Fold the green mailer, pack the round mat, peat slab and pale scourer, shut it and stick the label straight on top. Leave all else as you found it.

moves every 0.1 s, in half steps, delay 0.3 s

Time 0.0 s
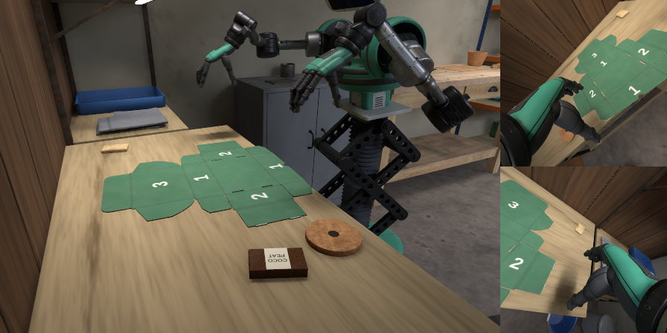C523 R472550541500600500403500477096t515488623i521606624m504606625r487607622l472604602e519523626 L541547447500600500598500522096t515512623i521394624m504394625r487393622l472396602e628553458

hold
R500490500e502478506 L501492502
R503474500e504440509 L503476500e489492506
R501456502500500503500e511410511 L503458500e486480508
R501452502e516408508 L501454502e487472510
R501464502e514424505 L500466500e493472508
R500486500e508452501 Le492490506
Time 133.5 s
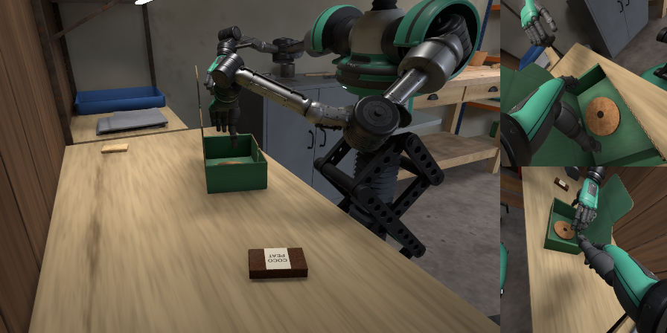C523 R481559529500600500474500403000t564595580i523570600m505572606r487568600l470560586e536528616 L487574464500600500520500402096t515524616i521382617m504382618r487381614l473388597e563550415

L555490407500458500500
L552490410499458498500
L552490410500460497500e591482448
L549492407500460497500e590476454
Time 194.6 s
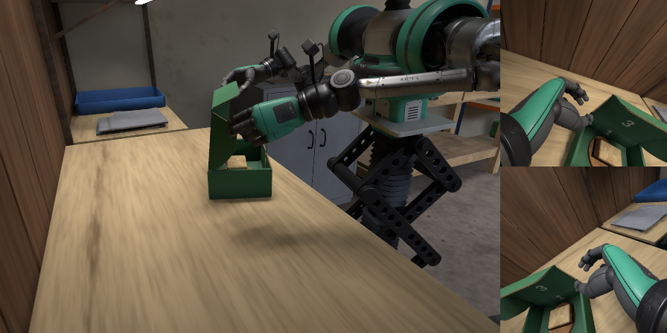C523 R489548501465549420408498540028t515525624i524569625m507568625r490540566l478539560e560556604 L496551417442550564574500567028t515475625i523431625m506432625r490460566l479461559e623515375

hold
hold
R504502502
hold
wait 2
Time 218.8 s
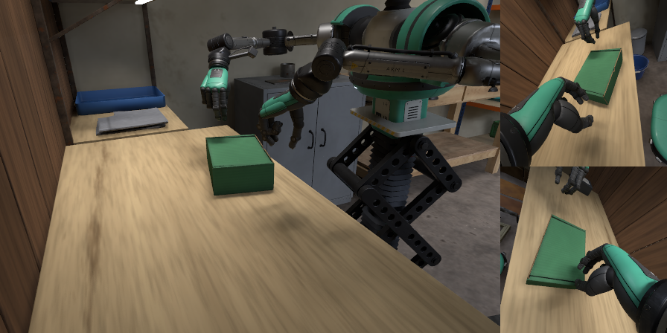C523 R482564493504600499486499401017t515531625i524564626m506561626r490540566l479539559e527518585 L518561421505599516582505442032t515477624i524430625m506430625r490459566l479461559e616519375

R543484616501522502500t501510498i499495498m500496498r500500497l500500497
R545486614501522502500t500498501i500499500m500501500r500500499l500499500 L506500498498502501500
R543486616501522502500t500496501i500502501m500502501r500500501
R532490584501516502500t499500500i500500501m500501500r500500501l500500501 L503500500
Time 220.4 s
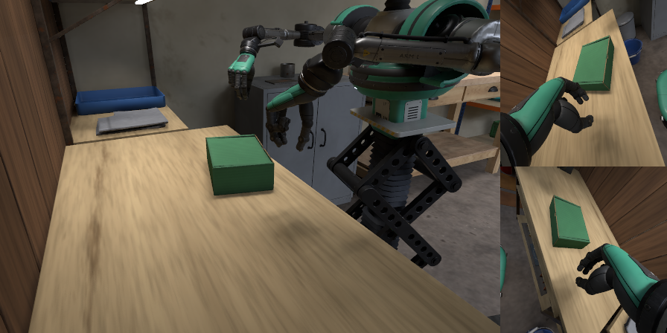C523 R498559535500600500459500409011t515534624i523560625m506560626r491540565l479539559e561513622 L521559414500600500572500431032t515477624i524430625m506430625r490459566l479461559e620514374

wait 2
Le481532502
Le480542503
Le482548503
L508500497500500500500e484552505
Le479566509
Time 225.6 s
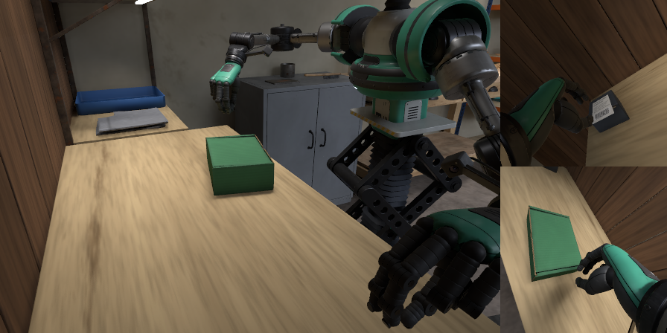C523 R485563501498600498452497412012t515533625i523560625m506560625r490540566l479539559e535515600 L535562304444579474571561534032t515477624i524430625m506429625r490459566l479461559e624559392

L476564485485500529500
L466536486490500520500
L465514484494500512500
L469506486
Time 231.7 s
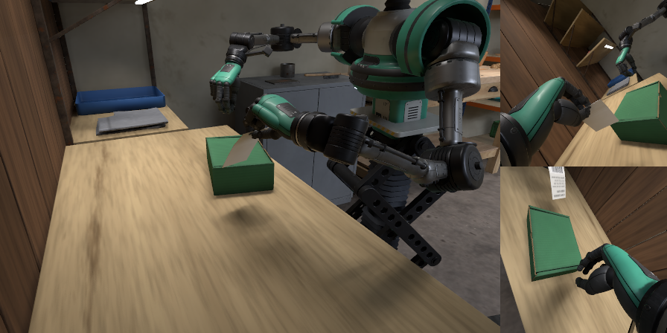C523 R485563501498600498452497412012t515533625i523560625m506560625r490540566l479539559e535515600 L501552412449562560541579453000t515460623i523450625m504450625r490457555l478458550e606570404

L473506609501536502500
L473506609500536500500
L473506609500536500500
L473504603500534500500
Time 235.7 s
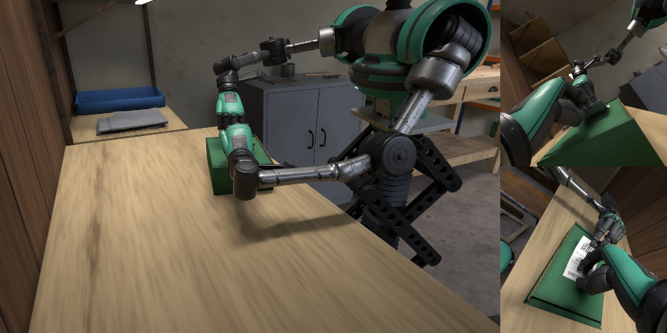C523 R492579476500600498516498401012t515533624i523560625m506560625r490540566l479539559e524526574 L494574453489547587510588454000t514460623i523450625m504450625r490457555l478458550e578569421

hold
L499500498t499488496i498508497m501507496
Rt500501500 L499498498t500496499i499503499m500502499
L500496497t500501500i500499500m500499500
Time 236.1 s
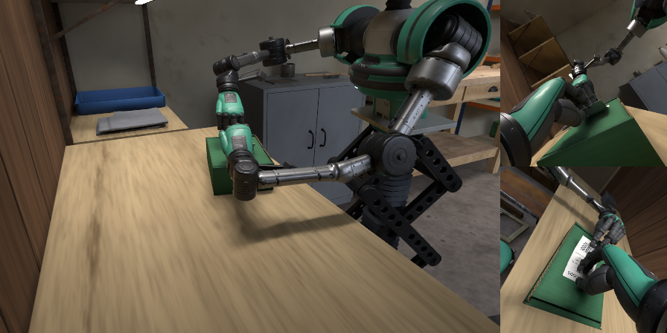C523 R491579475500600498516498401012t515533624i523560625m506560625r490540566l479539559e524526573 L493574453489547587510588454000t514460623i523450625m504450625r490457555l478458550e578569421

L500496497
L501496494t499502500i500498500m499498500
L501496494t499502500i500497500m499497500
L501494489t499506500i500492500m499492500r500501502l500501501
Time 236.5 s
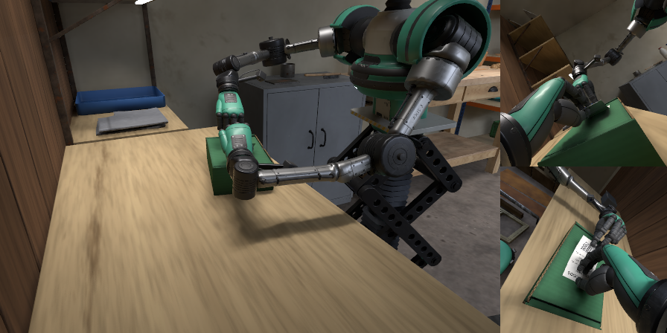C523 R491579475500600498516498401012t515533624i523560625m506560625r490540566l479539559e524526573 L493574453489547587510588454000t514462623i523449625m505449625r490457555l478458550e578569421

R503524500 L503494485t500513500i500487501m501486501r500503503l501503503
L504492479498500501500t501520499i500485500m501484500r500500505l500501504
Rt500499501 L505492474497500500500t501523498i501482500m502483500r500501504l500500505
R504524505i501500500 L507492467494500499500t501519498r500500506l501501505
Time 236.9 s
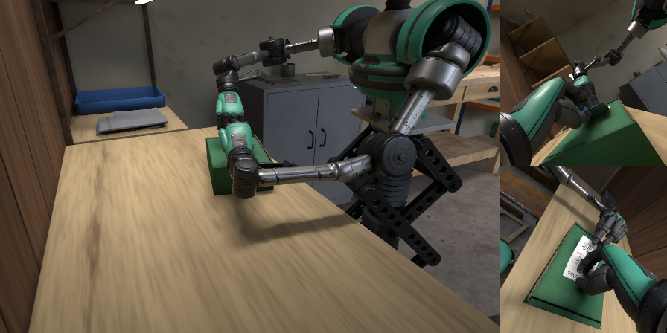C523 R491579475500600498516498401011t515534624i523560625m506561625r490540566l479539559e524526574 L493573452490547587510588454010t514468624i523444625m504443625r490458556l478459551e578569420

L508492458492500499500t501513498l501501504
Rt500497502 L511486446486500498500t501506499r500500504l501501503
Rt500496502 L514480439483500498500t501500500
Rt500495502 L509486456488500497500t500496501
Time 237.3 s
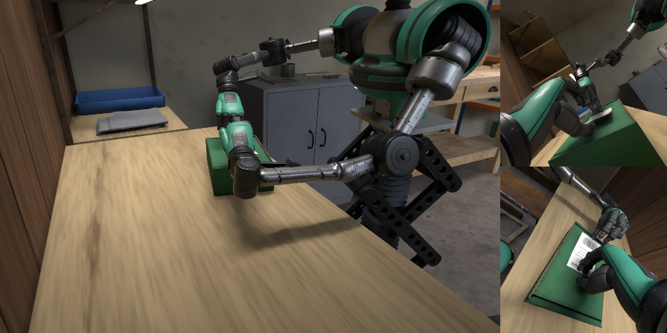C523 R491579475500600497516498401009t515536624i524560625m506561625r490540566l479539559e524526574 L494571447490550586510587451053t515493623i524425625m506424625r490460563l478461557e578568418

Rt500494501i499500500 Lt500494501
Rt500494501 Lt499494501
Rt500493501 L501502502t499495501
Lt499496501e488488494
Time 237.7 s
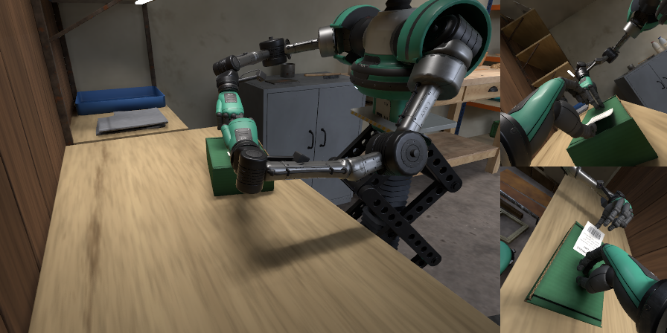C523 R491579475500600498516498401009t515536624i524560625m506561625r490540566l479539559e524526574 L496568438490557582511582444056t516494623i524423625m506424625r490460566l479461559e579565412

Rt500492502 Lt500497501
L500502500t500497500
Rt500492502 Lt500498500
Rt501491502
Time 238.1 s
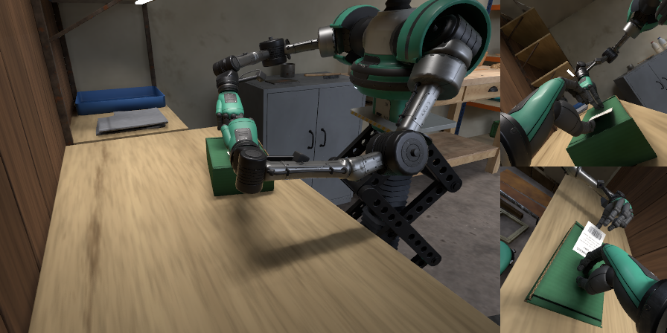C523 R491579475500600498516498401010t515536624i523560625m506560625r490540566l479539559e524526574 L496568437491557581512582444049t515487624i524423625m506423625r490460566l479461559e579565412

hold
L498502501
Rt501490503
hold
hold
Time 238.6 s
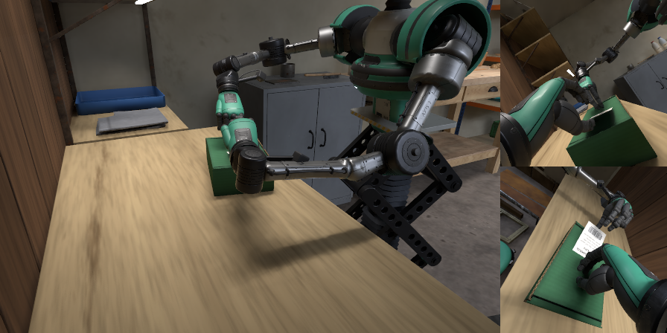C523 R491579475500600498516498401010t515535624i523560625m506560625r490540566l479539559e524526573 L496569437491557581512582444047t515485624i524423625m506423625r490460566l479461559e579564411

R500514503 L503514480487498500500t499501500
R497508500502498499500t501489502 L507524460474496499500
R497506500 L509530446466496498500
L511530449468496497500
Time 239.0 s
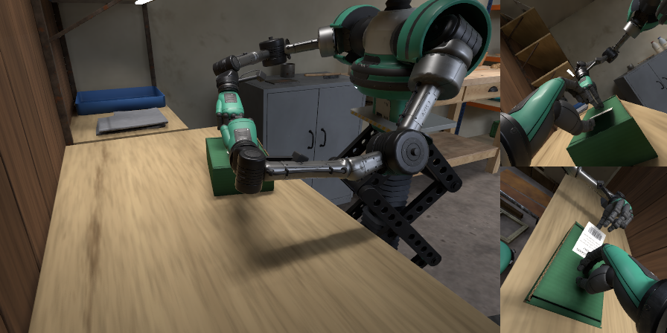C523 R491579475500600498516498401011t515535624i523560625m506560625r490540566l479539559e524526573 L496569437491557581512582444047t515485624i524423625m506423625r490460566l479461559e579564411

Rt498491501 L510534454469496499500t500499500
Rt497493501 L510542464472496499500t500498500
L507556480479498499500
Rt497495501 L502566496487498500500
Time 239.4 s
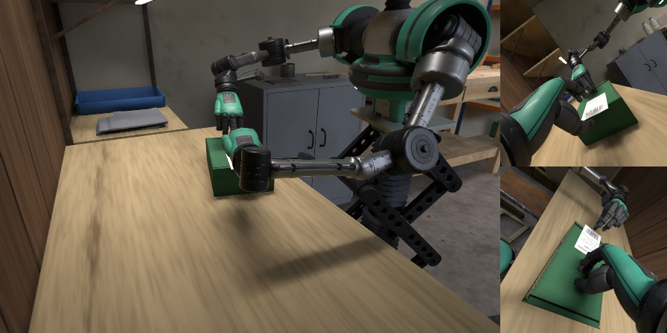C523 R491579474500600498517498401014t517531625i523560625m506560625r490540566l479539559e524526572 L497575427489574567514568428047t514486624i524423625m506423625r490460566l479461559e581561406

L499558508
R501506502t498497500 L498542514
R503506485t498497500 L498522514499500498500
R507506470t498498500
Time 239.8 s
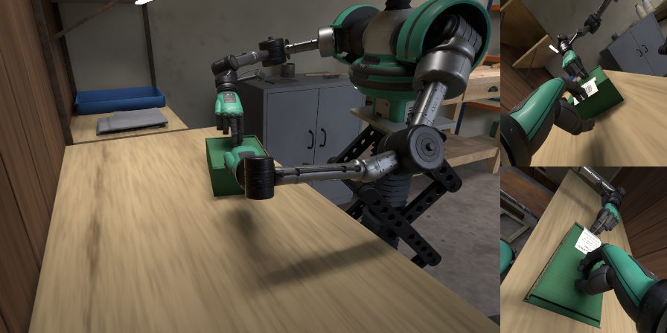C523 R491579474500600498517498401016t516530625i523560625m506560625r490540566l479539559e524526572 L498586422488582557516558420046t515484624i524423625m506422625r490460566l479461559e583560404

R511508459t498502499 L502502503
R513508455t499506499 Lm500497501
R515508453t499509499 Lm501496501
R513506455t500511499
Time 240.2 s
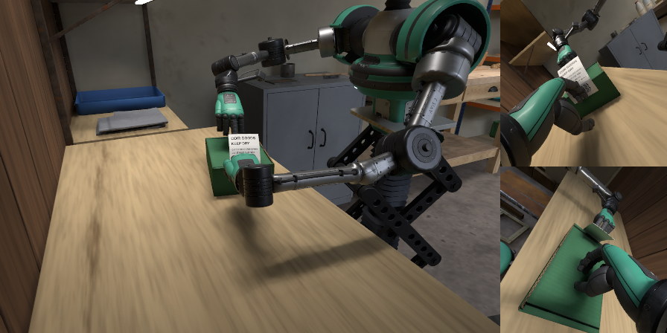C523 R491579471500600499517499401021t514524626i523560625m506560625r490540566l479539559e523526570 L498590424489582556516557420045t515484624i524423625m506426624r490460566l479461559e582561405

R513506455t501511498e497500457 Lm501496501
R513506455t502510498 Lm500496501
R513506455t502508498 Lm500495501
R513502457
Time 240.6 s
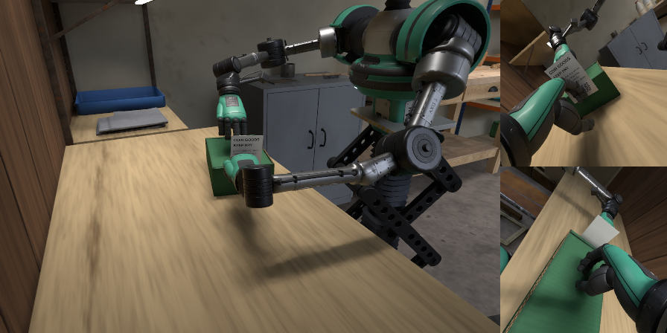C523 R493579462500600499517499401017t513529625i523560625m506560625r490540566l479539559e522526563 L497590424489582556516557420045t515484624i524423625m506425625r490460566l479461559e582561405

R511486471
R507472487t501502500 L504500505
R503472498t500497501
Rt500496501 Lm500501500
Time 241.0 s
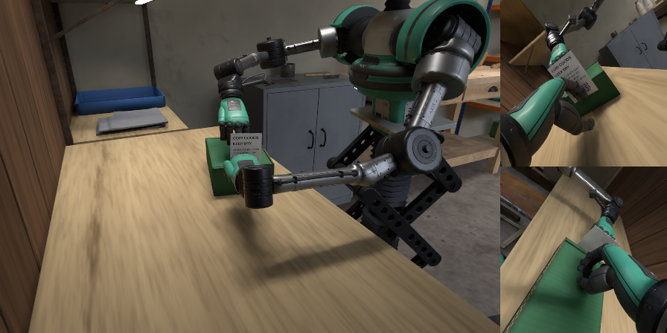C523 R495579453500600499517499401008t515537623i523560625m506560625r490540566l479539559e522525555 L497591424489582556516557420046t515484624i524423625m506422626r490460566l479461559e582562405

Rt500496501
hold
Lm500501499
hold
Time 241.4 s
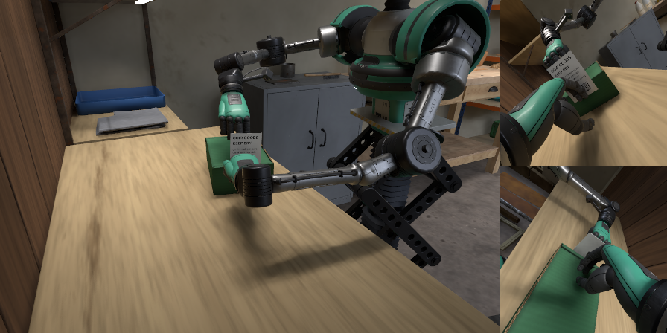C523 R495575452500600498517498401011t515535624i523560625m506560625r490540566l479539559e522524554 L497591424489582556516557419047t515484624i524423625m507421626r490460566l479461559e582562405

Lm500501500
L506498501
hold
hold
L506500501
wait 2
R496480538t500494500i500505500m500505500 L506492488t500505500i500494500m500494500
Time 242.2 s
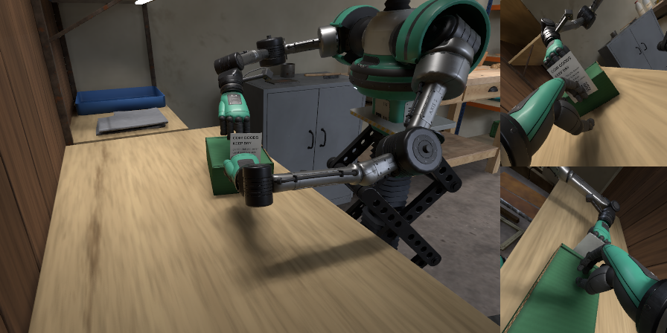C523 R495575452500600498517498401012t515534625i523560625m506560625r490540566l479539559e522524554 L498590424489582556516557419046t515484624i524423625m506423625r490460566l479461559e583562405

R489462574t500489500i500511500m500511500 L509480473t500507500i500492500m500493500
R483450599498502501500t500484500i500515500m500515500e502482579 L514452449
R488454600497504500500t500483500i500517500m500517500e508482580 L519430435
R495460602497512500500t500486500i500514500m500514500 L526422435496494498500
R505468605497518500500 L531430451492490496500
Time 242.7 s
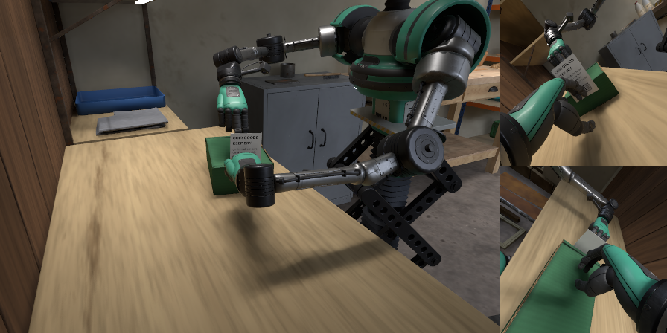C523 R493571461500600498517498401027t515526625i523568625m506568625r490540566l479539559e521523560 L498588420489582556516557419057t514489624i524417625m507417626r490460566l479461559e583561404

R510476608497524500500 L536442478487482493500
R513478609497526500500 L540450497481474489500e557500469
R514480610496528498500 L544456512477470487500
R515480609494528499500e560486592 L545458516477468487500
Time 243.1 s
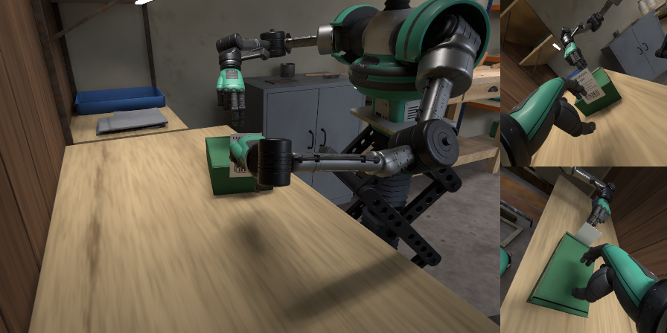C523 R492564478499600496509496401058t515511625i523584625m506584625r490540566l479539559e525519580 L502575409488584554520555419060t514491624i524415625m507416625r490460566l479461559e585556397

R514480607494528499500 L543460517479468489500
R514480607496528501500 L543460517479468489500
R514482607497528500500 L542462516477468487500
R514482607497528500500 L542462516477468487500
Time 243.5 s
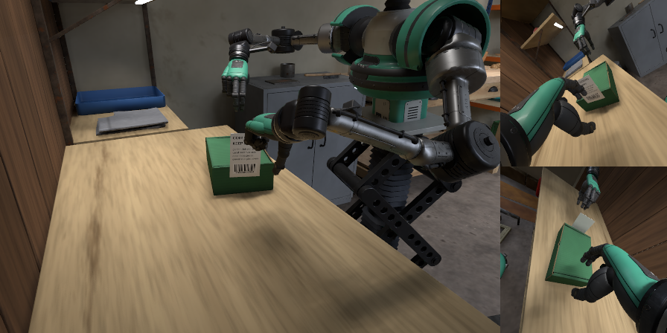C523 R495559502498600492488492401060t515510625i523584625m506584625r490540566l479539559e536517601 L511565410486592536542538418060t514491624i524415625m507416625r490460566l479461559e600556391

R514480607494528499500 L542462516477468487500
R514482600494526499500 L541464517479470489500
R511488567497518500500 L529476511487482493500
L514492505495492496500
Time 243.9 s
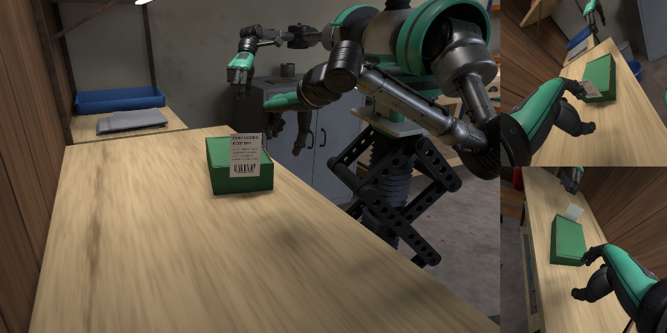C523 R497555523496599490469489406060t515510625i523584625m506584625r490540566l479539559e554515617 L519557412489598518563521425060t514491624i524415625m507416625r490460566l479461559e612552387

hold
R498502497
hold
R498496504500496500500t500508500i500495500m500494500 L501498522500498500500t501493500i500506500m500506500
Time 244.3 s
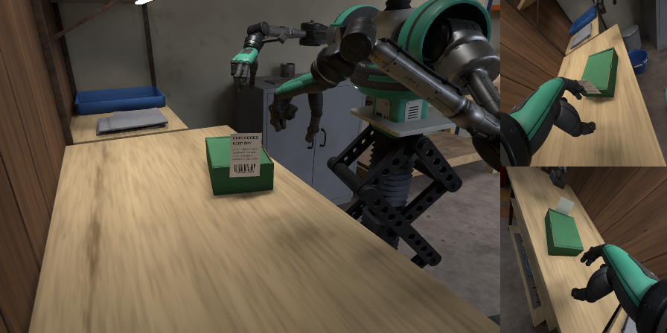C523 R499553534495599488459487410060t515510625i523584625m506584625r490540566l479539559e567512625 L523553414491599508572512432060t514491624i524415625m507416625r490460566l479461559e617548384

R490486510503490500500t500513500i500489500m500489500 L497496562501490502500t501487500i500511500m500511500
R481480515503486500500t500512500i500488500m500488500 L493494593501484502500t500487500i500512500m500512500
R475478517503486500500t500502500i500499500m500499500 L489494607502480503500t500489500i500512500m500513500
R475478517503486500500t501506498i500498499m500497499r500500498l500500499 L484496601502480506500t500491500i500512500m500513500
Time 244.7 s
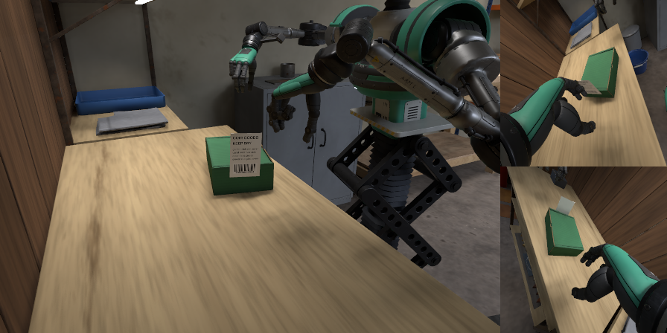C523 R498552534495599488461488409053t515514625i523582625m506581625r490540566l479539559e567512624 L522553416492599509573512432053t515487624i524419625m506419626r490460566l479461559e616548384

R477478515504486499500t500499500i500499500m500499500r499500500l501500500 L481502590504478509500t500491500i500511500m500506500
R477478515504486499500t500504500i500496500m500496500 L476510574505476514500t500495500i499505500m500506500
R477478515504484499500t500506499i500495500m500496499r500501498l500500498 L471518560506474518500t500497500i499503500
R477478515503484500500t500501500i500499500m500498500r500500501l500500501 L465524552509472521500t500501500m500501500
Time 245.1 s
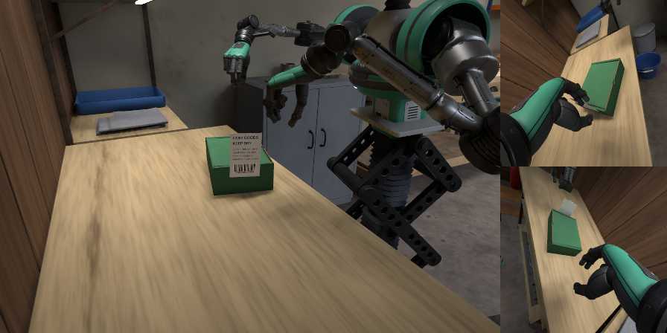C523 R493548538496599490470490405036t515523624i523574625m506574625r490540565l479539559e563513622 L519552436488599508581514442023t515473624i524435626m507436626r490460566l479461559e611548384

R477478515503486500500t500501500i500499500r500500501l500500501 L464526548508470524500t500494498i500505499m500503498
R477478515504486499500t500497501 L461526545508470524500t500498500i500501500m500500499e482560552
R478478514504486499500 L463526544508472524500t500496499i500502499m500502499e481564560
R478480514504486499500t500498500e457492470 L460528543508472524500t501493498i499503499m500504499r500500498l500500498
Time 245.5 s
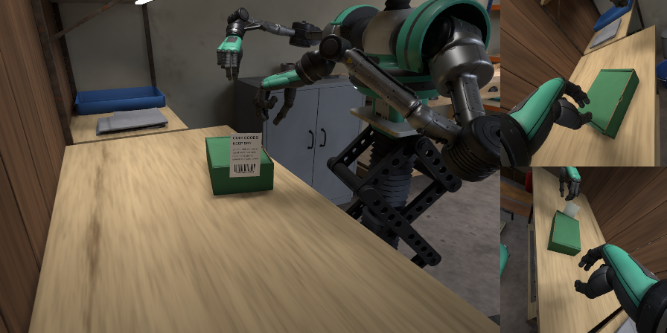C523 R487544541498600492480492402030t515526624i523571625m506570625r490540565l479539559e557513620 L511555448475597509587526459015t515470624i523439625m507439626r490460566l479461559e606554388

R477480515503486500500e460492470 L460530543508470524500t501488496i499506498m499506498r500500497l501500497
R477478515503484500500e457490467 L460532543507472522500t501491498i499504499r500500497
R477480515504486499500 L457540543505476519500t499507503i501495502m500496502r500500502l500500502
R483484511503488498500 L452552542503482513500i501494502r500500502l500500502
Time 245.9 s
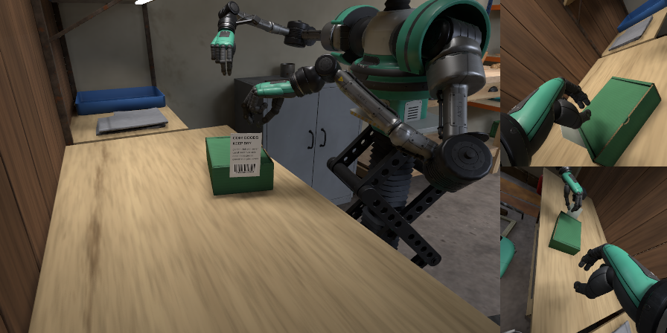C523 R482539544499600495490495401032t515524624i523570625m506570625r490540566l479539560e552512616 L502560457459591508588542478004t516462622i523443624m506443624r490460565l479461558e604565398

R492492506502494499500 L445562540502490509500r500500502
L456562531501496504500r500500501l500500501
L478548514500498503500m500499500
L497534502
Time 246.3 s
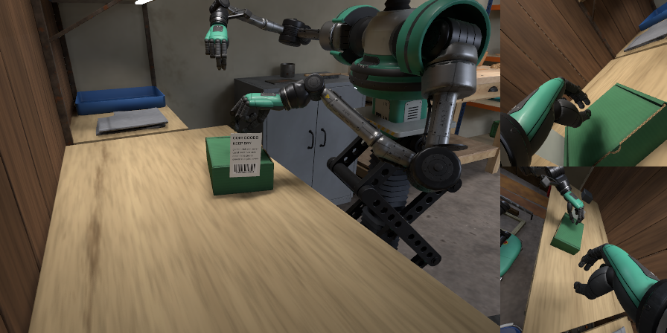C523 R477536547501600497499497400032t515523624i523570625m506570625r490540566l479539560e546510612 L492568466448585504585552493010t515465624i523440626m506441625r490460565l479461559e602576413

L503528498
L502522503
L497516512t500502500
L487514530t500505501
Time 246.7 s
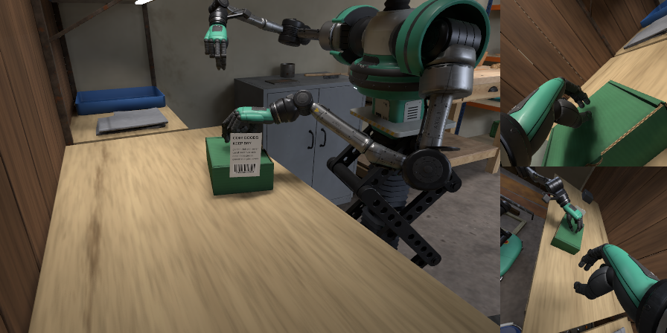C523 R477535547500600497499497400032t515523624i523570625m506570625r490540566l479539560e546510611 L488577469447585503584553494011t515466624i524440626m506440625r490460566l479461560e602578419

L481512545t502507502
L479510559t503509503e460506543
L479510569t504510503e456504551
L478510577t504512503e449498549
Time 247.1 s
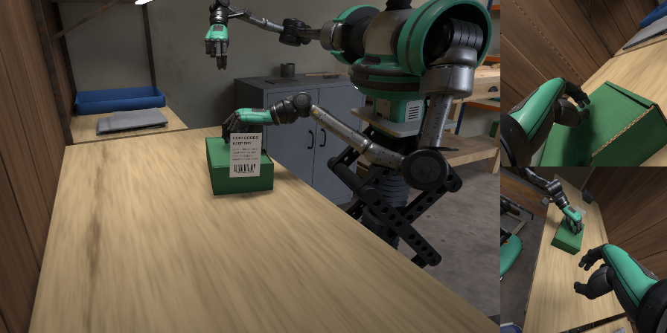C523 R478535547500600497499497400032t515523624i523570625m506570625r490540566l479539560e545510611 L487578473446584503584554494006t513460622i524440626m506440625r490460566l479461560e601579422

L478510583t505513503e440488536
L478510580t505514503e430478521
L479512574t506515504e430472513
L482512562e441474515
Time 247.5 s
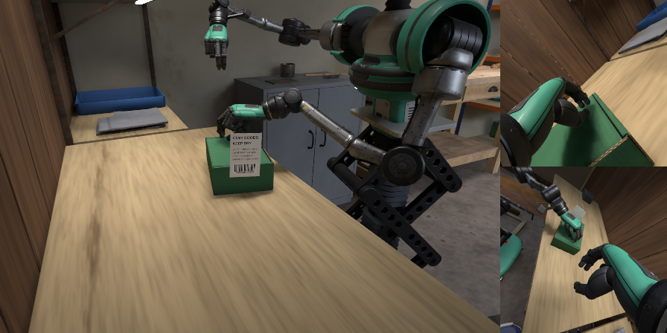C523 R477535547500600497499497400032t515523624i523570625m506570625r490540566l479539560e545510611 L482578486446584503584554494006t513461623i524440626m506440625r490460566l479461560e594580431

L486512548t506515504e460482520
L492514532t506515503
Lt507515503
Lt507515503
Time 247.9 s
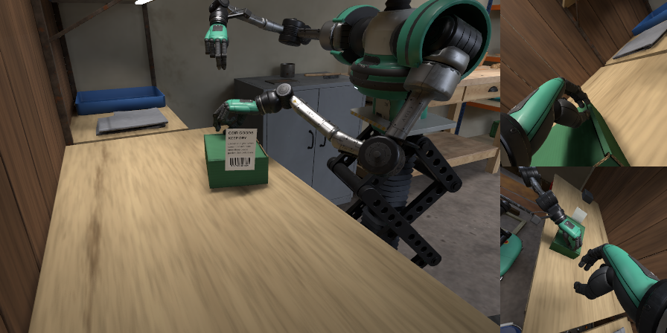C523 R477535547500600497499497400032t515523624i523570625m506570625r490540566l479539560e546510611 L479578498446584503584554494009t513464623i524440626m506440625r490460566l479461560e582576434

hold
Lt507516503
hold
hold
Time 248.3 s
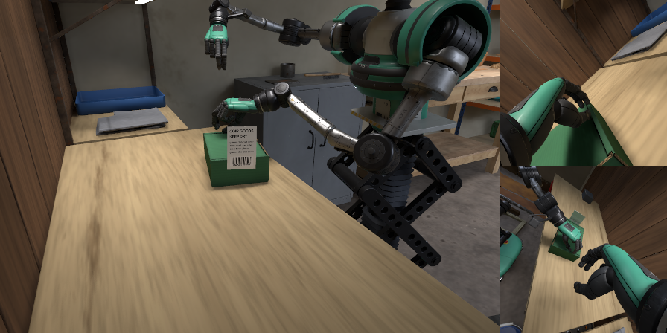C523 R477535547500600497499497400032t515523624i523570625m506570625r490540566l479539560e546510611 L477578502446584503584554493010t514465624i524440626m506440625r490460566l479461560e580575437

Lt507517503
R500502503
Lt507517502
Lt507518502
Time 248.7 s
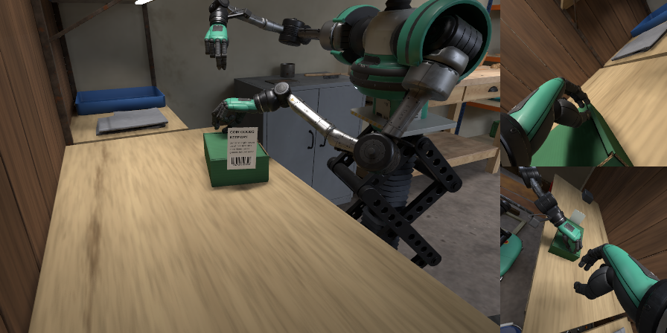C523 R477535547500600497499497400032t515523624i523570625m506570625r490540566l479539560e545510611 L477578502446584503584554493010t514465624i524440626m506440625r490460566l479461560e580575437

hold
Lt508518503
R500500497500498500500 L502516503
R495496464503492500500 L500518510
R487490427506482501500 L498518517500502497500
R483488402507478502500 L493520528500504497500
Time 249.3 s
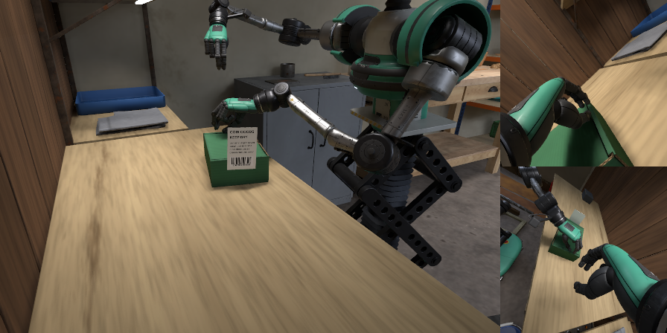C523 R477535547500600497499497400032t515523624i523570625m506570625r490540566l479539560e545510611 L477578502446584503584554493011t515466623i524440626m506440625r490460566l479461560e580575437

R483490399507478502500 L490522533500506497500t507519503
R492492400508480501500e439480411 L486522541500508497500
R499496403508484501500e450480415 L482522546500510497500t503519503
R511502403511490501500e462484424 L484518548500510497500t501519503
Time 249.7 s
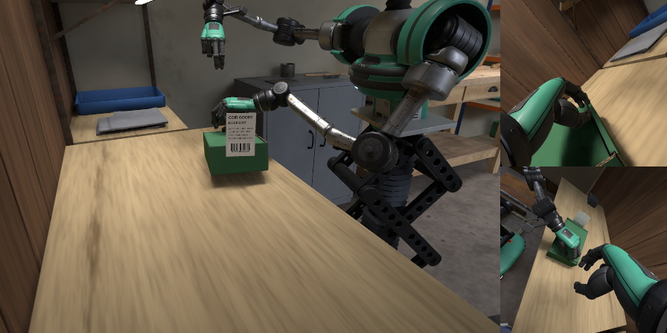C523 R475534536500600500509500400032t515523624i523570625m506570625r490540566l479539560e537509603 L477577505446584504584554492011t517465624i524440626m506440625r490460566l479461560e578575439

R524506403512496503500e469488430 L487510545499510498500
R534508403512498503500e473490432 L490506540500510500500t498511502
R537508404511500504500e475490431 L491498534501508502500t497501501e469476512
R538512405511500504500e477492427 L495500526500506500500t493487499e467478503
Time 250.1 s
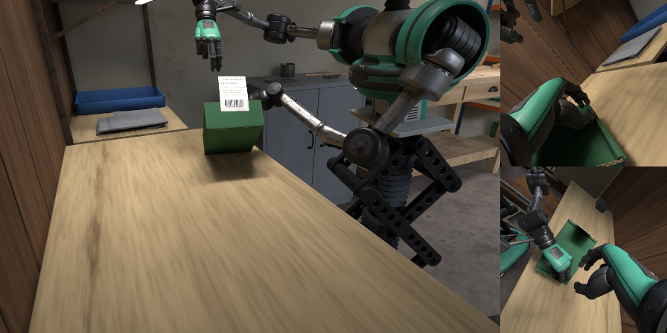C523 R474533516499600506520506402032t515523624i523570625m506570625r490540566l479539560e528505588 L473579514447585508584553487019t523474626i524440626m506440625r490460566l479461560e575573444

R538516405512500503500e479492420 L496498518t494484497e472478499
R537522406512500503500e483492415 L499500508t496487497e483486501
R536530409512500503500 Lt499493498
R534540413514500505500
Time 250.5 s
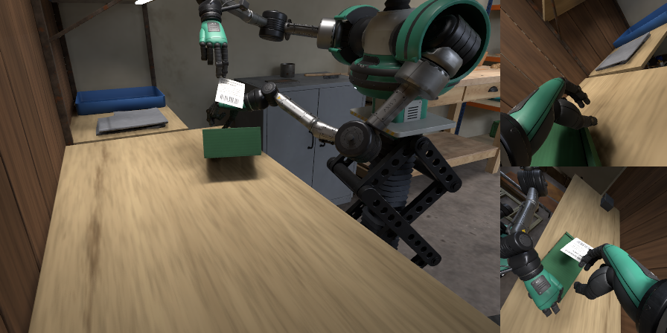C523 R480535498497599515521515403032t515523624i523570625m506570625r490540566l479539560e524503577 L471580521448585510583553483026t519480627i524440626m506440625r490460566l479461560e570570446

R537546416515500503500
R536552419515500503500
R536550425515500503500
R524534452e505504441
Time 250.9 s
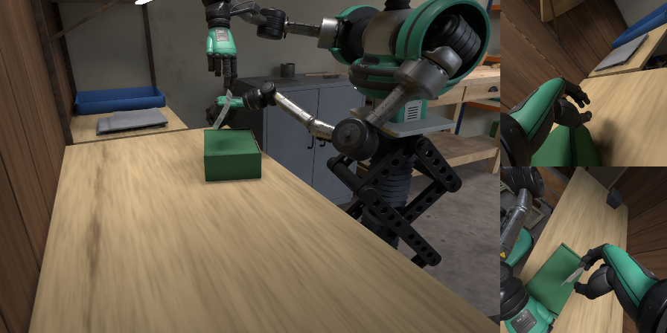C523 R486540480495597524520525405032t515523624i523570625m506570625r490540566l479539560e522502562 L470580523448585510583553482013t515467624i524440626m506440625r490460566l479461560e569569446

R513514480
hold
hold
hold
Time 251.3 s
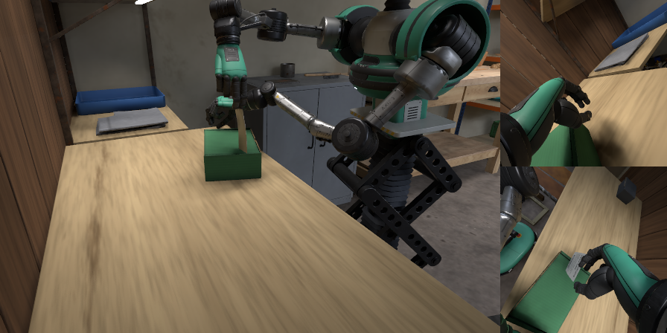C523 R492549466493594534520535408032t515523624i523570625m506570625r490540566l479539560e522503547 L470580522448585511583553482012t515467624i524440626m506440625r490460566l479461560e569569446

hold
hold
R503500498
hold
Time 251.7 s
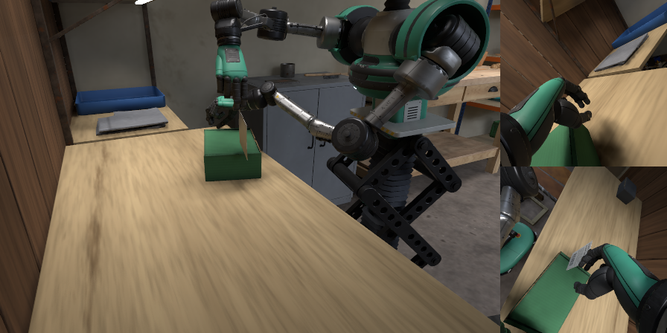C523 R492549466493594534520534408032t515523624i523570625m506570625r490540566l479539560e522502547 L470580523448585511583553482012t515467624i524440626m506440625r490460566l479461560e569569446

R504500499 L504502499
hold
hold
hold
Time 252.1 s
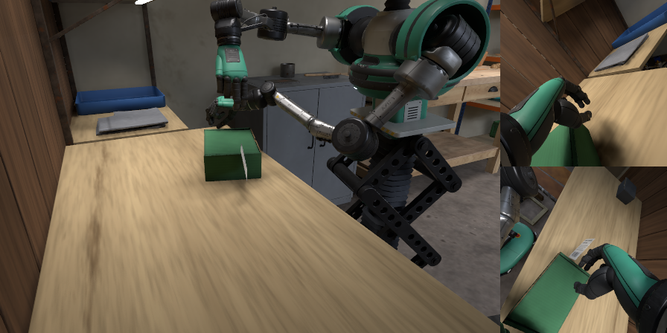C523 R492549465493594533520534408032t515523624i523570625m506570625r490540566l479539560e522502547 L470580523448585511583553482012t515467624i524440626m506440625r490460566l479461560e569569446

hold
hold
hold
R501456514498504501500 L503478500t500505500i500495500m500495500
